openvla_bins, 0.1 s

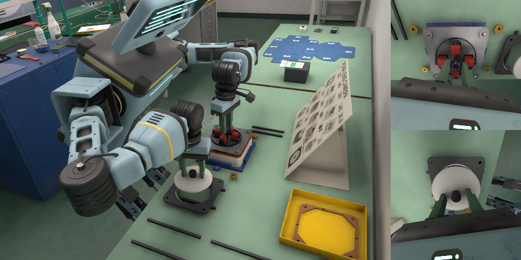R -7 130 927, 7 83 55, -97 -6 22, 46. L 108 -8 1078, 6 83 55, -62 46 -63, 27. Base. Camera 700, -7 -83 -55

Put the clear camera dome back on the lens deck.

128 128 128 128 128 128 106 128 130 129 128 128 128 1 128 128 128
